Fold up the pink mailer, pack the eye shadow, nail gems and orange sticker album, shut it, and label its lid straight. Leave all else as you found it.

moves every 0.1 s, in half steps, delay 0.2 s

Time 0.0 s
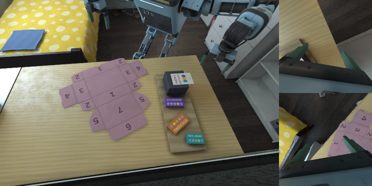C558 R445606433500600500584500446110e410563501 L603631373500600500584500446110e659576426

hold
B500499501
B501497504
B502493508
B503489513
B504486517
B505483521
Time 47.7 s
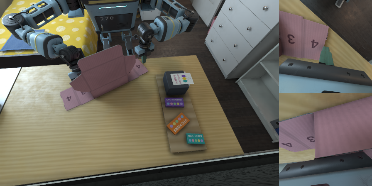C558 R431656351530583453584500554003e346597410 L511656407500600500585500553000e578607447

hold
hold
L497508492
L494504486
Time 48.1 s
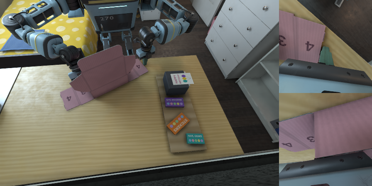C558 R431656351530583453584500554003e346597410 L512659407500600500585500553000e578608447

L490504482
L487504485
L490498490497500503500
L491490492496500507500
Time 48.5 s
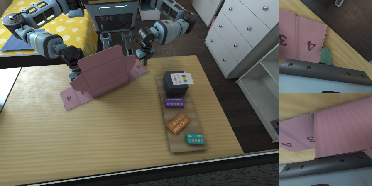C558 R431656351529583453584500553003e346597410 L511659405501600500584499554000e576608445

L491480492492502514500
L490474493486502520500
L488474492484500526500
L486476489482500527500
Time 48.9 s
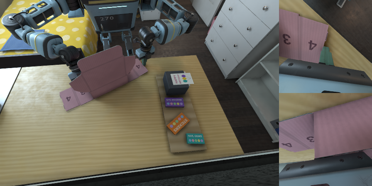C558 R430656351529583453585501553003e346597410 L510656404494600496585507553000e579608448

L481480488482500527500e526500533
L478484485484500526510e518506528
L477486487487500523500e515506522
L477486487489500520526e510504515
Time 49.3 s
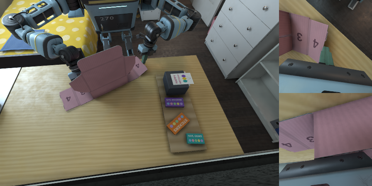C558 R430656351529583453585501553003e346597410 L508652403476596484581529551000e585608456

L476486485491500516500e504506507
L477480484490500513521e499506501
L474480484493500513500
L470482480493500513519
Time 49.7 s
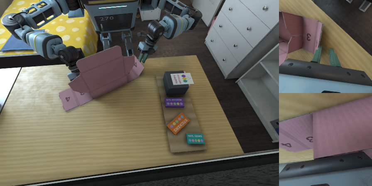C558 R430656351529583453585500553003e345597410 L504648401464590477577543548032e586609458

L462484476493500513500
L455484472492500512503
L449488466493500510500
L444492463495500509500
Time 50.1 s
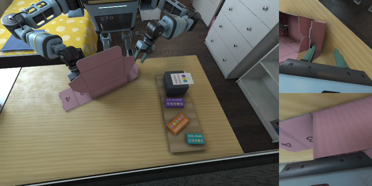C558 R430656351530583452585501553003e345597410 L497644396456585472572552545059e583611454

L441494461496500507500
L442496462497500506497e461500457
L447496466e459496459
L452494469499500499500
